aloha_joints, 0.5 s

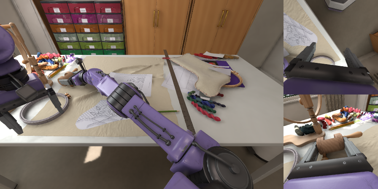R joints 103 -5 -29 36 133 -42 89, 863 -209 788, 88 40 -24, 41 -91 0, 80. L joints 148 -6 44 68 14 -103 75, 493 -24 899, 0 0 -100, 0 100 0, 94. Torso joints 462. Camera 110 -60 1189, 54 -55 -64, -71 -71 0
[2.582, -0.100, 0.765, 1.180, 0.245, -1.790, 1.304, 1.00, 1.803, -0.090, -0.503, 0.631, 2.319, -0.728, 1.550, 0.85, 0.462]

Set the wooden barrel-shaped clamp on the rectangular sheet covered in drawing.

[2.586, -0.098, 0.766, 1.185, 0.244, -1.788, 1.304, 1.00, 1.895, -0.106, -0.499, 0.709, 2.280, -0.748, 1.592, 0.74, 0.462]
